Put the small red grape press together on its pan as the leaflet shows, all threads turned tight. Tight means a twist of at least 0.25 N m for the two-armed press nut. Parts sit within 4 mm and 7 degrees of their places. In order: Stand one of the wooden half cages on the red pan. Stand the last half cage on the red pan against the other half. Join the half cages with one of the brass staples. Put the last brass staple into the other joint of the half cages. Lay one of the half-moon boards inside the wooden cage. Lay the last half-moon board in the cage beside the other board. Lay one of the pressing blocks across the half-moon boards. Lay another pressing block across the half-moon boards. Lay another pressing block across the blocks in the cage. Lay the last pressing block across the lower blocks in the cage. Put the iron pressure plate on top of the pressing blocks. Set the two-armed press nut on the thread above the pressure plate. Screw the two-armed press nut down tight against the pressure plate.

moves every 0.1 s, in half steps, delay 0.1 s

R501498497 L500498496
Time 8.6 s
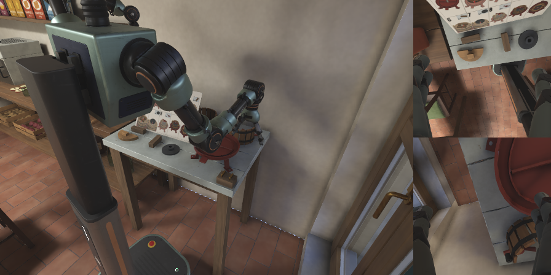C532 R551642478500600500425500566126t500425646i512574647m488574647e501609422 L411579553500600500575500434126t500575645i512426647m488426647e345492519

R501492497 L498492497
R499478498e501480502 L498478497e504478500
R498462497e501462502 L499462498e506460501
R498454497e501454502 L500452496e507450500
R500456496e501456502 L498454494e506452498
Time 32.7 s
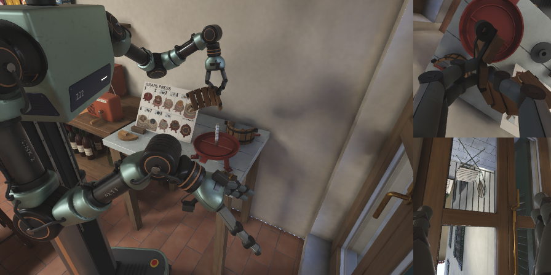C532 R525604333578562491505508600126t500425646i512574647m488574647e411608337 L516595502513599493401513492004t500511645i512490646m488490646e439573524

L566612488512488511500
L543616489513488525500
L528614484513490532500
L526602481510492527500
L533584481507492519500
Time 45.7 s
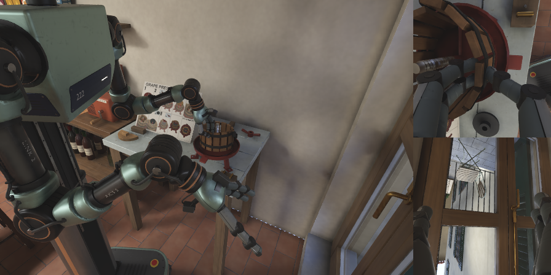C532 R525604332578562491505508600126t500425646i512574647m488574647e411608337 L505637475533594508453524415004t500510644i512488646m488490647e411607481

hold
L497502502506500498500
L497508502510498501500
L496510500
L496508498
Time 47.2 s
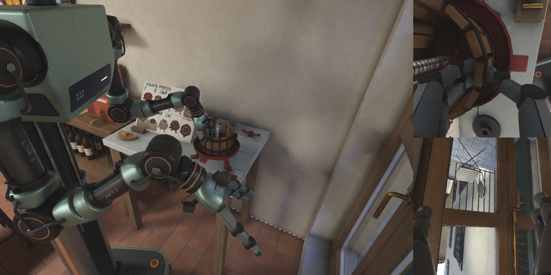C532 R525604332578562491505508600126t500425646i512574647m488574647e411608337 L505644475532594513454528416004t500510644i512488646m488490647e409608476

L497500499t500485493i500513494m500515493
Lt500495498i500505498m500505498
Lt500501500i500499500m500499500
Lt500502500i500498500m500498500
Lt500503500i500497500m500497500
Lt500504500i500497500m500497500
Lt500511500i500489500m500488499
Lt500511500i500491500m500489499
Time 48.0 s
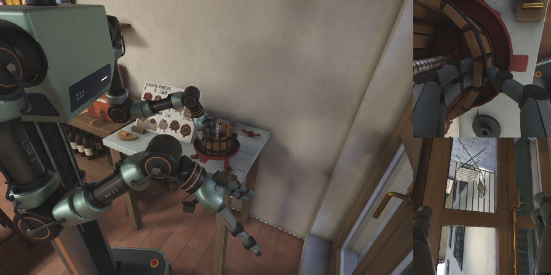C532 R525604333578562491505508600126t500425646i512574647m488574647e411608337 L504644475532594513454528416012t500514645i512484646m488486647e408608475

Lt500508501i500494500m500492500
Lt500504501m500497500
hold
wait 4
L498492501
L498486501
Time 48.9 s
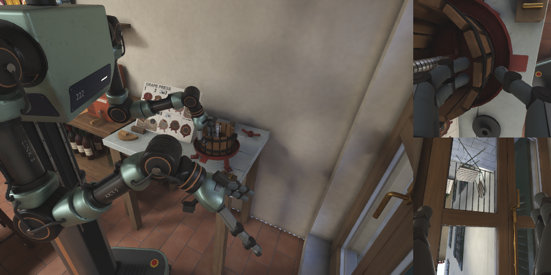C532 R525604332578562491505508600126t500425646i512574647m488574647e411608337 L504644475532594513454528416032t500525646i512476646m488476646e409608476

L497476499
L499468498
L497462499
L499460498
L502452496499504503500
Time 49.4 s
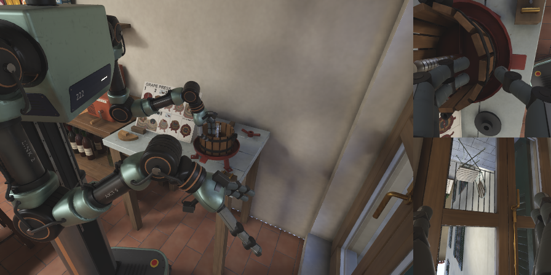C532 R525604332578562491505508600126t500425646i512574647m488574647e411608337 L504638475533594513454528416032t500525646i512476646m488476646e410608476

L510442489497514507500
L529444472495538518500
L551456450496564527500
L567492431496584527500
L569534420498592523500
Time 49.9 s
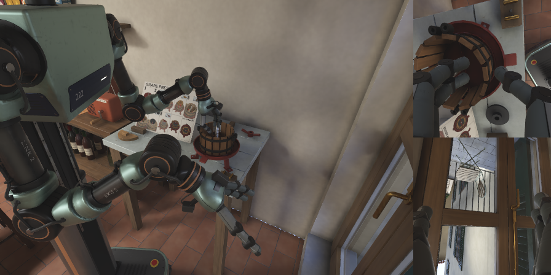C532 R525604333578562491505508600126t500425646i512574647m488574647e411608337 L510625469524597503431519430032t500525646i512476646m488476646e427606475

L564566418501592516500
L556584421505592511500
L545598433508590509500
L534606445512588507500
L522610460512578504500
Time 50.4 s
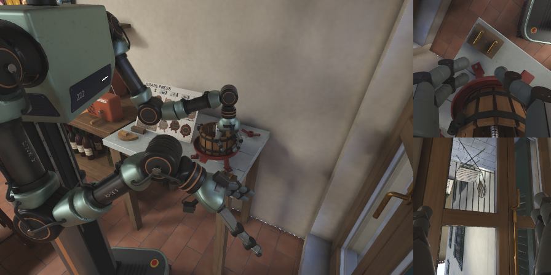C532 R525604332578562491505508600126t500425646i512574647m488574647e411608337 L527643449505600493400505504032t500525646i512476646m488476646e446601457

L513600472510560501500
L506574487506534498500
L501544497503514498500
L497518502
hold
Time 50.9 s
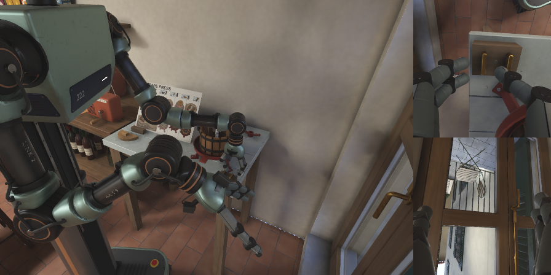C532 R526605332578562491505508600126t500425646i512574647m488574647e411608337 L531665442500600500412500548032t500525646i512476646m488476646e452597452

hold
hold
L498504504501498502500t500495500i500504500m500504500
L497510507500498504500m500505500
L497516507t500495500i500504500
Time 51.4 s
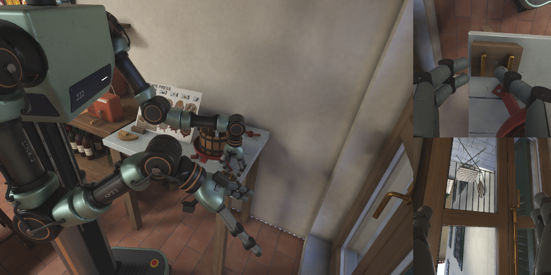C532 R525604332578562491505508600126t500425646i512574647m488574647e411608337 L531667443499600501412499547028t500523646i512478646m488477646e453596452

L498520504t500495500i500505500m500505500
L497520502t500495500m500505500
L498514501t500495500i500504500m500505500
L498508501t500495500i500505500m500505500
Lt500495500m500505500
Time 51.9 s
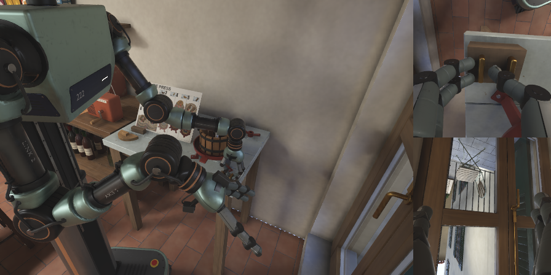C532 R525604332578562491505508600126t500425646i512574647m488574647e411608337 L531671443498600500412498547015t500516646i512483646m488484647e454596453

Lt500495500i500505500m500505500
Lt500495500i500505500m500505500
Lt500499500i500505500m500505500
Lt500495498i500503499m500503499
Lt500486493i500509496m500509495
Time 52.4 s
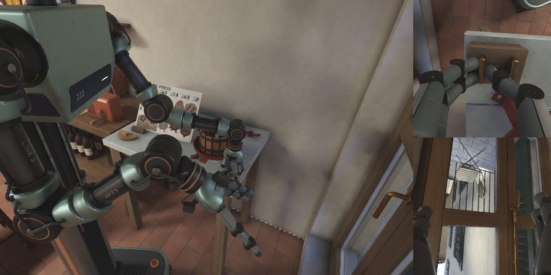C532 R525604332578562491505508600126t500425646i512574647m488574647e411608337 L531672443499600500412499547005t500511646i512489647m488489647e454596453

Lt500478488i500514493m500515492
Lt500477487i500516492m500517492
Li500517492m500518492
L497496499
L497492499
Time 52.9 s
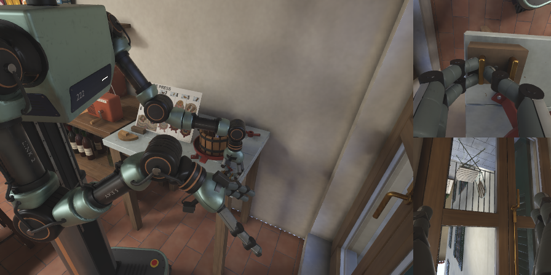C532 R525604332578562491505508600126t500425646i512574647m488574647e411608337 L531672443499600500412499547002t500509645i512490646m488490646e454596453

L497484499
L497472502
L498458501
L498450501
L497442502
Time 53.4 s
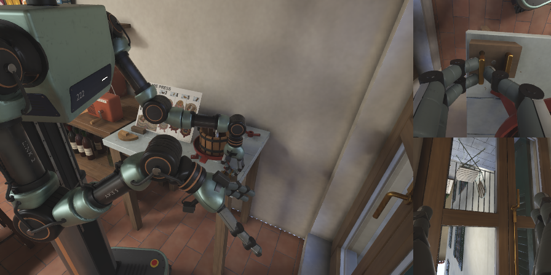C532 R525604332578562491505508600126t500425646i512574647m488574647e411608337 L531664443499600500412499547002t500509645i512490646m488490646e452597452

L497428514
L502410529
L504396554
L507388574499498498500
L508394590500496496500
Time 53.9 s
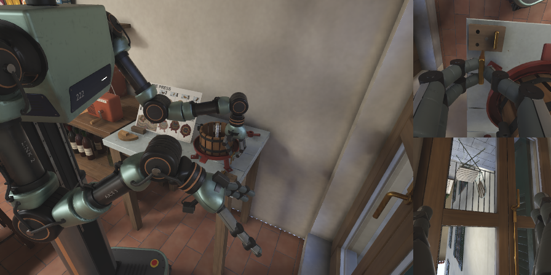C532 R525605332578562491505508600126t500425646i512574647m488574647e411608337 L531643451499600500412499547002t500509645i512490646m488490646e453597455

L512412597503494493500
L511444591
L512470581500498496500
L509492566496502498500
L508500552496504498500
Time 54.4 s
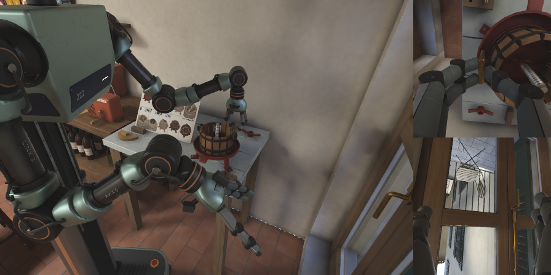C532 R525604333578562491505508600126t500425646i512574647m488574647e411608337 L535627476504600500411503545002t500509645i512490646m488490646e457593477

L505504537496504498500
L503506527497504499500
L500506514
L498506504
hold
